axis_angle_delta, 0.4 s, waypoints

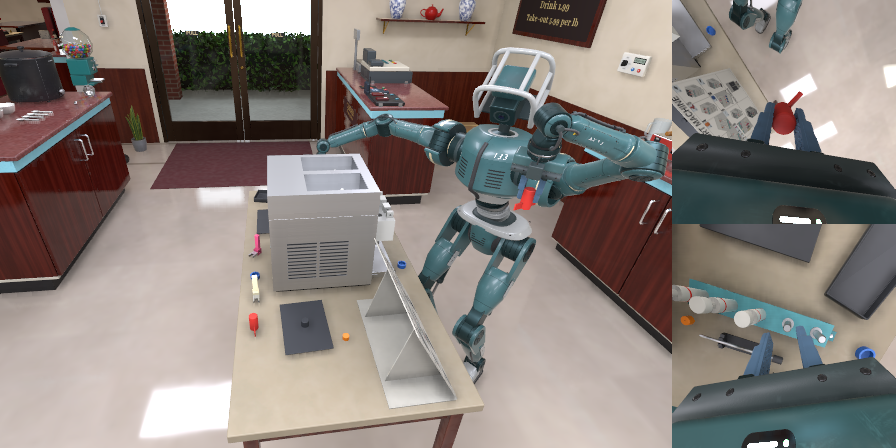R 341 -707 121, 25 0 -97, 1 -100 0, 34. L 383 291 512, -20 -7 -98, -31 95 0, 27. Base. Camera 1332 665 944, -55 -66 -52, -78 62 3

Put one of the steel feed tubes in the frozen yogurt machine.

right position: 0.9 -0.7 -5.4; rotation: -1.00 0.09 -0.03 0.9
left position: 0.0 0.0 0.0; gripper: 0.0
base: 0.0 0.0 0.0
